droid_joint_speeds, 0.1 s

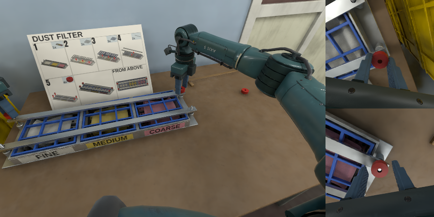R joints 83 31 -80 57 -99 93 -13, 603 -259 73, 0 0 -100, 63 -78 0, 47. L joints 93 33 -97 43 -84 88 152, 617 351 93, -1 0 -100, 62 79 -1, 30. Torso joints 267. Base. Head -17 43. Camera 109 -24 460, 70 -22 -68, -29 -96 0

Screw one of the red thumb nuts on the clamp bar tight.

[0.00, 0.00, 0.00, 0.00, 0.00, 0.00, 0.00, 0.93, 0.00, 0.00, 0.00, 0.00, 0.00, 0.00, 0.00, 0.84, 0.000, 0.000, 0.000, 0.00, 0.00, 0.00]
